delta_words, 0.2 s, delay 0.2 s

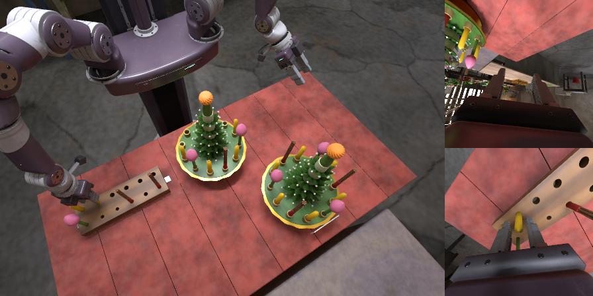R -463 783 215, 0 100 -1, 100 0 0, 34. L 278 592 597, 65 68 -34, 48 -1 88, 56. Base. Camera 1662, 0 89 47, 100 0 0

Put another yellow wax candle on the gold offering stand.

R right 0 tipaway 0 close 34 L right 0 B500500500
